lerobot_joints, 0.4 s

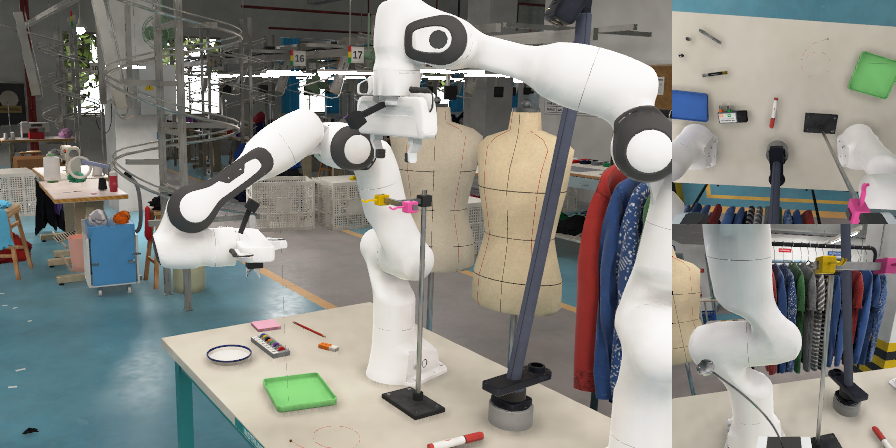R joints -7 16 -3 106 13 147 11, 393 -372 396, -96 29 0, 29 96 0, 0. L joints 48 -8 6 83 1 105 54, 335 -30 630, 0 0 -100, 0 -100 0, 80. Camera 1174 1020 754, -55 -81 -19, -83 56 1
{"right_j1.pos": -7.1, "right_j2.pos": 15.6, "right_j3.pos": -2.7, "right_j4.pos": 106.5, "right_j5.pos": 13.4, "right_j6.pos": 147.4, "right_j7.pos": 10.7, "right_grip.pos": 0, "left_j1.pos": 48.1, "left_j2.pos": -7.8, "left_j3.pos": 5.9, "left_j4.pos": 82.8, "left_j5.pos": 0.8, "left_j6.pos": 104.9, "left_j7.pos": 54.2, "left_grip.pos": 100}

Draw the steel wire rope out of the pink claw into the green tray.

{"right_j1.pos": -10.0, "right_j2.pos": 18.1, "right_j3.pos": -3.3, "right_j4.pos": 106.2, "right_j5.pos": 6.5, "right_j6.pos": 145.7, "right_j7.pos": 4.5, "right_grip.pos": 0, "left_j1.pos": 48.1, "left_j2.pos": -7.8, "left_j3.pos": 5.9, "left_j4.pos": 82.8, "left_j5.pos": 0.8, "left_j6.pos": 105.0, "left_j7.pos": 54.2, "left_grip.pos": 100}
